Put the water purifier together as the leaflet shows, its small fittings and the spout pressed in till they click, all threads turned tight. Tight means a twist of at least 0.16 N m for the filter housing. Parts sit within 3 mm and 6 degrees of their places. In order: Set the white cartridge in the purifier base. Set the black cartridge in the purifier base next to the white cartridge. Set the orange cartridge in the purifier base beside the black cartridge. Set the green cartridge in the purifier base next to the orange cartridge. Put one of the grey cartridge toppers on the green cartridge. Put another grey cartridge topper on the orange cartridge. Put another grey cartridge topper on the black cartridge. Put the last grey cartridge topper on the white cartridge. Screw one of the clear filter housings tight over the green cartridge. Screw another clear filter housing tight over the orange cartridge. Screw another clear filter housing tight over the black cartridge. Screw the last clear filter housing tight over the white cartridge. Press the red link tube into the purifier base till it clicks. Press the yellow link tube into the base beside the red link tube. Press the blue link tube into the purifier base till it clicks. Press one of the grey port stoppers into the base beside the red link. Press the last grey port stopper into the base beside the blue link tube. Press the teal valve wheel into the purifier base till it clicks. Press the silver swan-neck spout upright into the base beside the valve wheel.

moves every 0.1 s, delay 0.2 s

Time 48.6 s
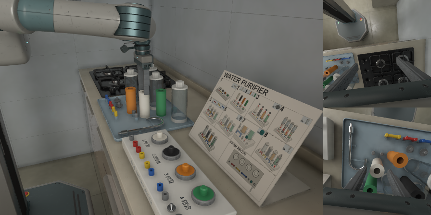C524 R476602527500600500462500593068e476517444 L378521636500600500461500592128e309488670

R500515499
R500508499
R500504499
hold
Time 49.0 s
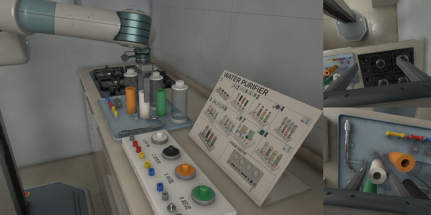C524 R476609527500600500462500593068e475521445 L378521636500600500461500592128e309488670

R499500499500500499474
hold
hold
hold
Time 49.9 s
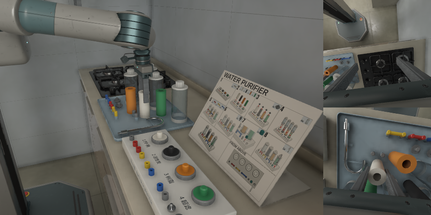C524 R476610527501600500462501593048e475521445 L378521636500600500461500592128e309488670

R501455489
R504455478
R508461465
R511470452500501501500
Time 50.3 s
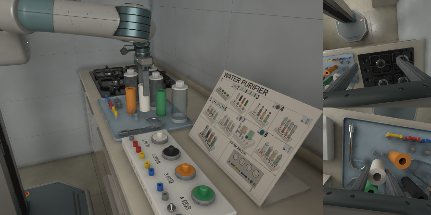C524 R476597525501600500462500593048e476514441 L378521636500600500461500592128e309488670

R514477442e488485444
R515480436e485485441
R515482434500501500500
R515483434
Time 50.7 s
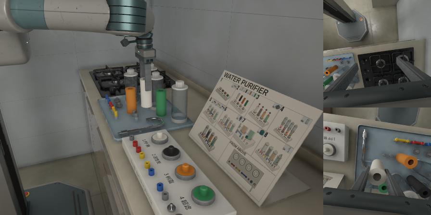C524 R481588506500600500463500593048e472508424 L378521635500600500461500592128e309488670

R515483434500502500500
R516483433
R516484433
R515484433499501500500e470494450
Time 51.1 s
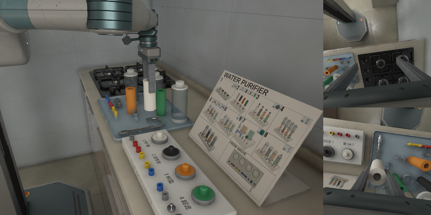C524 R486583485500600501465499594048e465506405 L378521636500600500461500592128e309488670

R515485434e470494455
R514488438499502500500e472494462
R513494444
R510505456
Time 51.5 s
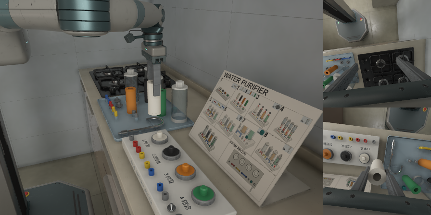C524 R491579467500600501465500594048e455504390 L378521635500600500461500592128e309488670

R507517468
R504524481
R502525490500500499500
R500517496
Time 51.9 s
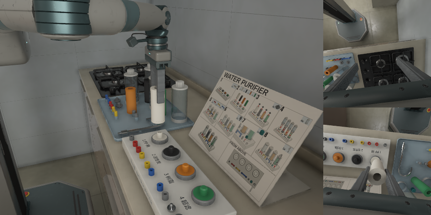C524 R494584455500600500467500594048e449506383 L378521635500600500461500592128e309488670

R499509498
hold
hold
hold
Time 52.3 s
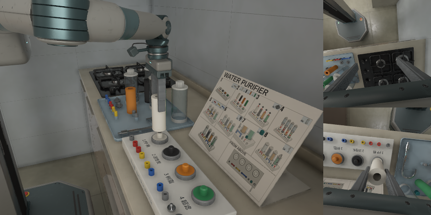C524 R494587454501600500467500594048e449507382 L378521635500600500461500592128e309488670

hold
hold
R499499500
R499499501
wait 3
R499503500
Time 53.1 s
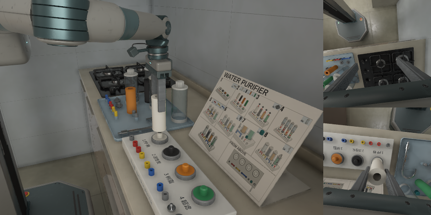C524 R494588454501600500467500594048e449507382 L378521635500600500461500592128e309488670

R500507500
R500512500
R500514500
R499515500
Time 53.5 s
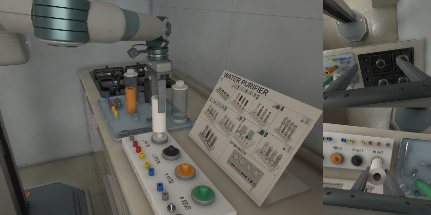C524 R494590454501600500467500594048e449508383 L378521635500600500461500592128e309488670

R499515500
R499514499
R499513499
hold
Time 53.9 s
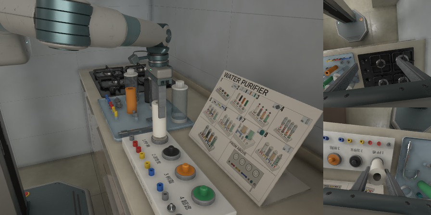C524 R494595454501600500467500594048e450510383 L378521635500600500461500592128e309488670

R499504500
hold
hold
R499502500500500500516
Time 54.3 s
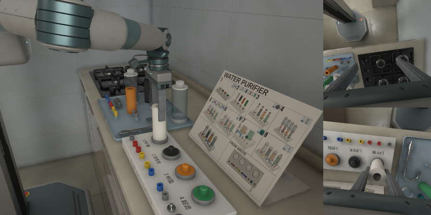C524 R494596454501600500467500594048e450510384 L378521635500600500461500592128e309488670

hold
hold
hold
hold
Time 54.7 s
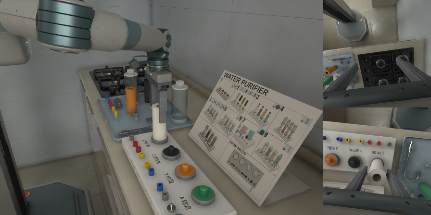C524 R494597454500600500467500594064e450511384 L378521635500600500461500592128e309488670

hold
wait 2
R499487500
R499475501
R499459505e501485500
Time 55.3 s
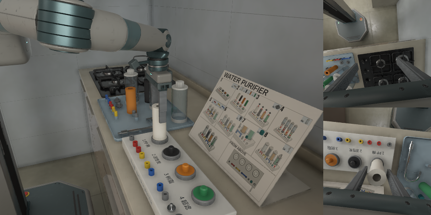C524 R494597454501600500467500594064e450510384 L378521635500600500461500592128e309488670

R497450510e503482504
R496453521500498500500e510483512
R494463534500496500504e518487522 L499500500
R493477550500493500500e527491535
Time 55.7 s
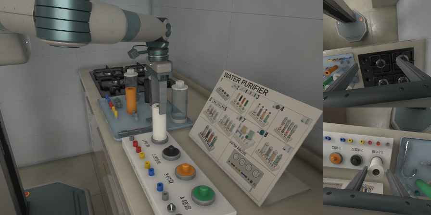C524 R494583457501600500466500594064e450506384 L378521635500600500461500592128e309488670

R491487562500490500500e532492544
R490494570500487500500
R488497573500485500500
R488498573500485500500
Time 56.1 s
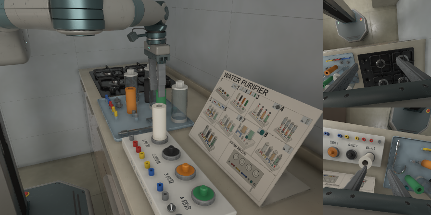C524 R492578472501600500459500591068e459503396 L378521635500600500461500592128e309488670

R488499573501485500500
R488499573501485501500
R488499574501485501500e524497567
R489499574500485500500
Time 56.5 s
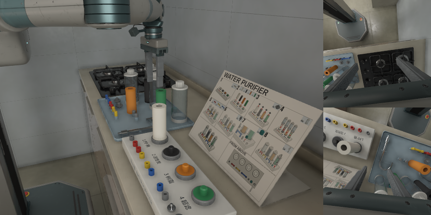C524 R489577495501600500445501583068e469503415 L378521636500600500461500592128e309488670

R489499574500485500500
R489499573500485500500
R488499573501485500500
R488498573501485500500
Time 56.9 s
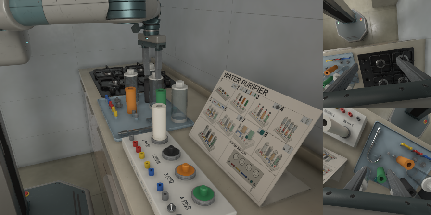C524 R485577522500600499430500572068e475502438 L378521636500600500461500592128e309488670

R488498573501485499500
R489499573501485499500
R489501572501486499500
R490507570501487500500
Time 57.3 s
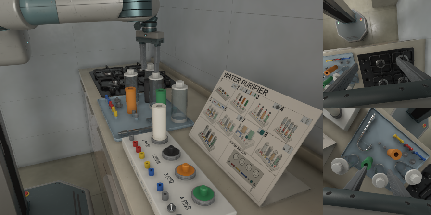C524 R482577543500600499421500561068e477503461 L378521636500600500461500592128e309488670

R490515565501488500500
R492528553e487516555
R494538538e488522544
R496540523
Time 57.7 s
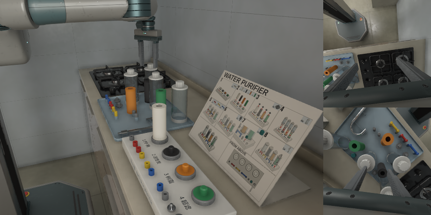C524 R479580565499600500413500549068e473506482 L378521636500600500461500592128e309488670

R498535511
R499523504
hold
hold
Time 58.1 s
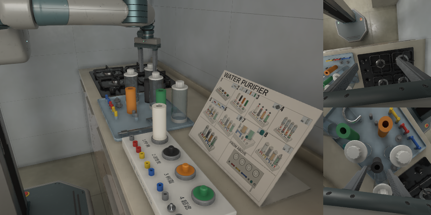C524 R478592573499600500412500547068e471512489 L378521636500600500461500592128e309487670

hold
hold
hold
hold
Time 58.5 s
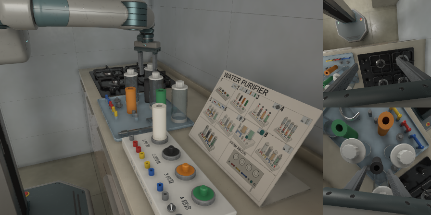C524 R478594574500600500412500547068e471513489 L378521636500600500461500592128e308487670

hold
R499499497
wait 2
R500499498
hold
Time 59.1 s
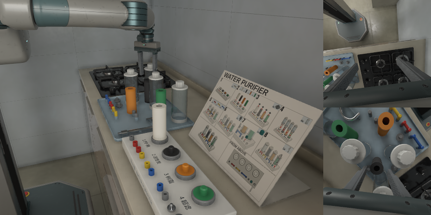C524 R478594573500600500412500547068e471513489 L378521636500600500461500592128e309487670

hold
R500507498500499500500
R500516498
R500527498
R500532498
R499532499
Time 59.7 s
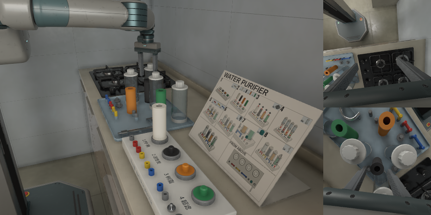C524 R478597573500600500411500546068e471515489 L378521636500600500461500592128e309487670

R499529499500500499500
R499522499
R499515498
R499508499
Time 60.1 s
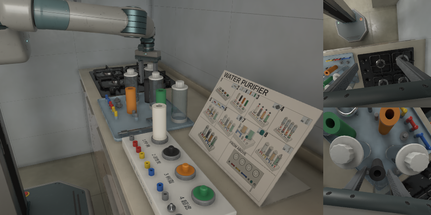C524 R478607573500600500411500546068e470521490 L378521636500600500461500592128e309487670

hold
hold
R500499499500500500474
R500499498
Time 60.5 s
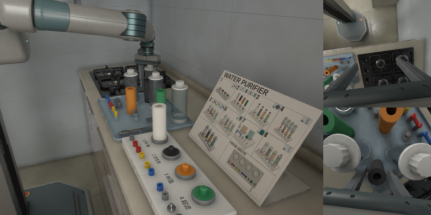C524 R478610573500600500411501546068e469522490 L378521636500600500461500592128e309487670

hold
hold
hold
hold
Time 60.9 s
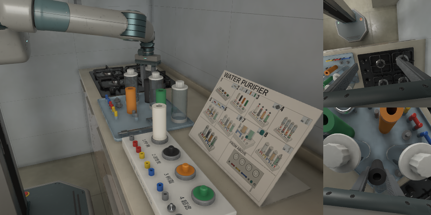C524 R478610573500600500411500546048e469522490 L378521636500600500461500592128e309487670

R499487498
R499474498
R500455497
R500441494
R501432489
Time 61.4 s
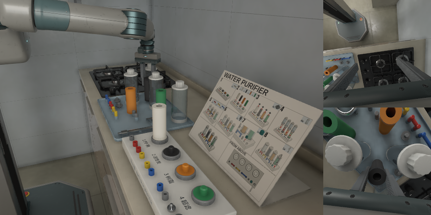C524 R478604573500600500411501546048e470519489 L378521636500600500461500592128e309487670

R501427486
R502426484
R502425482
R502427480500502501500
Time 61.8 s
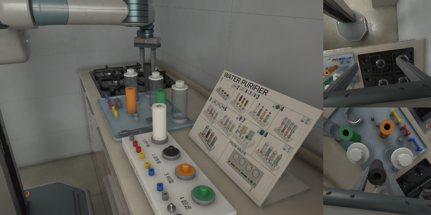C524 R479582569501600500411501546048e473506484 L378521636500600500461500592128e309487670

R503431476500503501500
R505444466500505500500
R507459455500507500500
R510476442500509500500
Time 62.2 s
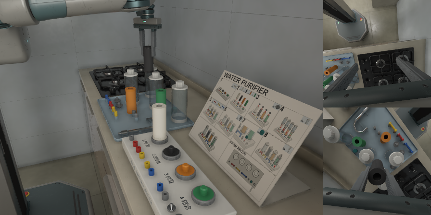C524 R480561563500600500412500548048e474494477 L378521636500600500461500592128e308487670

R512488433500510500500e505491439
R513495427500511501500e503496433
R513498425499512501500
R512499425499512501500
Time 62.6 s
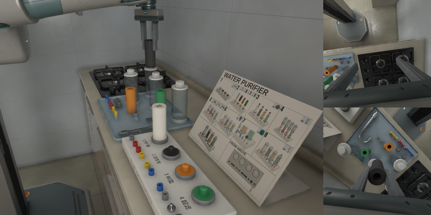C524 R484555543501600500418500557048e476490458 L378521636500600500461500592128e309487670

R512501425499512500500
R513501425500512500500
R513501425500512500500
R513500424500512500500e483504434
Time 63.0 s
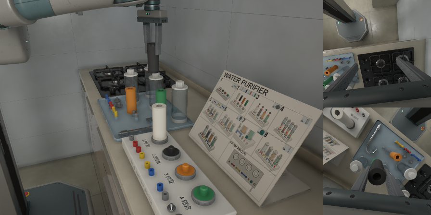C524 R489555517500600500427500569048e474491436 L378521636500600500461500592128e308488670

R513500424499512500500e481503439
R513500425499512500500e478503440
R512500425499512500500e476505443
R512500425500512500500e473506444
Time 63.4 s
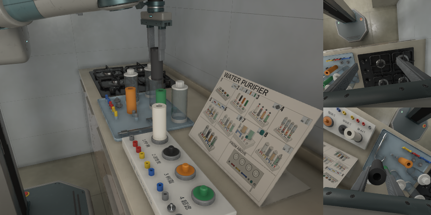C524 R493556493500600500437500578048e468493415 L378521636500600500461500592128e308487670

R512500425500512500500e471508446
R513500425500512500500e470507450
R513500425500512500500e469508453
R513501425499512500500e469508457
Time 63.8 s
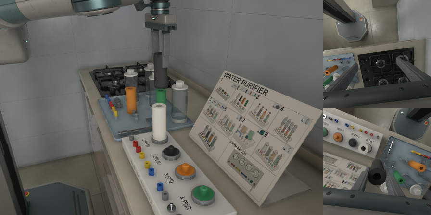C524 R497556473500600500446500584048e459495396 L378521635500600500461500592128e308487670

R512503427499512500500e470508462
R512511431499511500500e472509467
R510521437500510500500e474510471
R509536447500507500500
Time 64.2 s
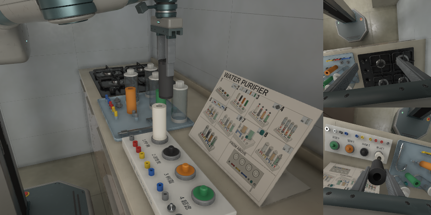C524 R502558447500600500459500591048e449497383 L378521635500600500461500592128e308488670

R507550456500505499500
R505558466
R503560475
R502551484
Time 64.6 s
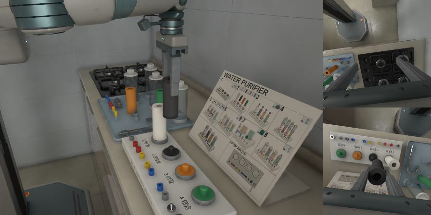C524 R504572434500600500464500593048e442502376 L378521635500600500461500592128e309487670

R501539491
R499524496
hold
hold
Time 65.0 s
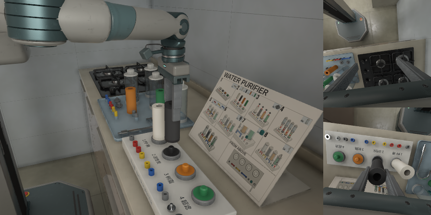C524 R505587430500600500465500593048e441506375 L379521635500600500461500592128e309487670

R499499500
hold
hold
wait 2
R499498502
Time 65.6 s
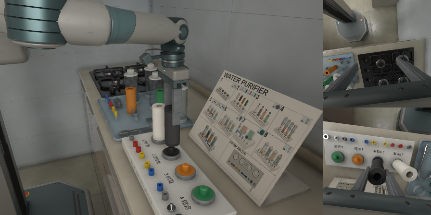C524 R505587430500600500465500593048e441507375 L378521635500600500461500592128e309487670

hold
hold
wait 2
R497503499
R495507498
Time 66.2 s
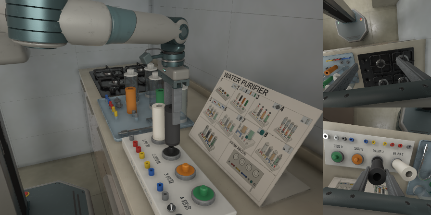C524 R505587431500600500464500593048e441507375 L378521635500600500461500592128e309487670

R495511498
R496513499
R498515500
R499515500
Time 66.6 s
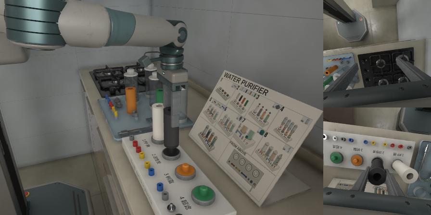C524 R504591430500600500465500593048e441508374 L378521635500600500461500592128e309487670

R499514500
R499512500
R499508500
hold
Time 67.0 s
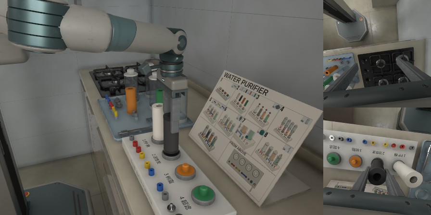C524 R504596430500600500464500593047e441509375 L379521635500600500461500592128e309487670

hold
hold
R499501499500500500517
hold
hold
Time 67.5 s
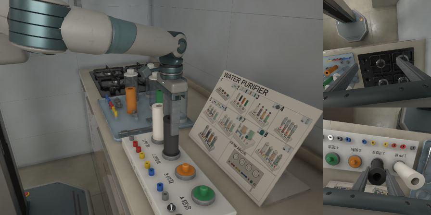C524 R504596430500600500464500593056e442509375 L378521635500600500461500592128e309487670

R499499500
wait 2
R499488500
R498475501
R497460505e500488499
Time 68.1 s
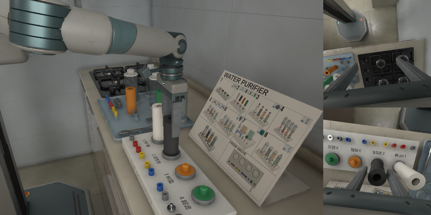C524 R504597430500600500464500593064e442509375 L378521635500600500461500592128e309487670

R495451510e501486500
R491455520500501500500e504487504
R486465530500501500504e510491510
R480479545500503501500e516494515
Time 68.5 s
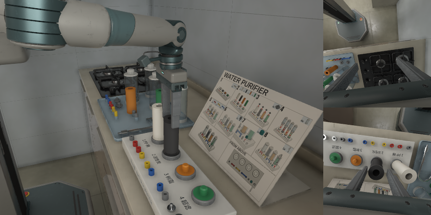C524 R504585432501600500465500594064e441505375 L378521635500600500461500592128e308487670

R476490555500504501500e522495522
R472497563500506500500
R471500566500506500500
R470502567500506500500
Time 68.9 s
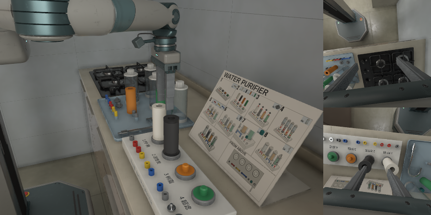C524 R498578446500600500468500595068e446504380 L378521635500600500461500592128e309487670

R470502567500506501500
R469503568501506501500
R470502568501507500500e532498547
R470502568501507500500
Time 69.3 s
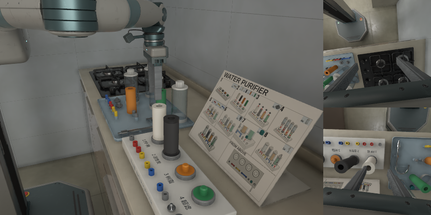C524 R489579467500600499474501597068e456504391 L378521635500600500461500592128e309487670

R470502567501507500500
R470502567500506501500
R470503567500506500500
R470503567500506500500
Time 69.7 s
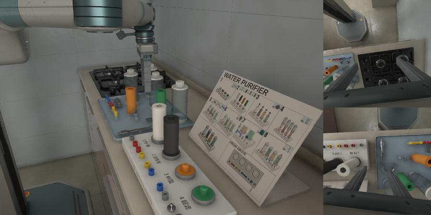C524 R480580489500600500482501598068e466504408 L378521636500600500461500592128e309488670

R470503567501506500500e522503566
R470502567501506500500e518503568
R470502566501506500500e515502569
R471505564501506500500e511504569
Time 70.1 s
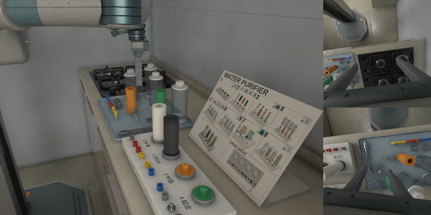C524 R469581513500600499489501599068e474505429 L378521636500600500461500592128e308487670

R473508561501506500500
R478517549
R483526536
R489530521
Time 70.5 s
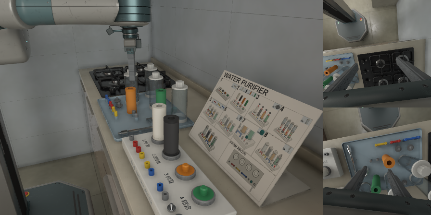C524 R462583531500600499495501600068e477506451 L378521636500600500461500592128e308487670

R494529511
R497520504
hold
hold
